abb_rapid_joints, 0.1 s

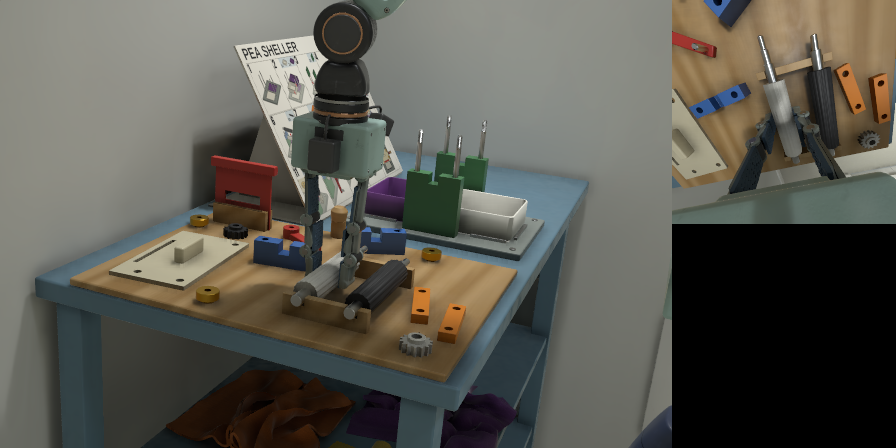R joints -16 34 0 109 0 37 106, 477 131 905, 0 0 -100, -100 0 0, 30. Torso joints 390. Base. Camera 116 995 1262, 36 -88 -31, -91 -40 6
MoveAbsJ [-16.5,33.7,-0.3,109.4,0.4,36.9,105.9], vmax, fine, tool0;
g_MoveTo 30.4;
Set_torso [389.5];
Set_base [0.0,0.0,0.0];

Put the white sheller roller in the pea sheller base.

MoveAbsJ [-16.5,33.0,-0.3,109.3,0.4,37.7,105.9], vmax, fine, tool0;
g_MoveTo 0.5;
Set_base [-0.1,-0.1,0.0];
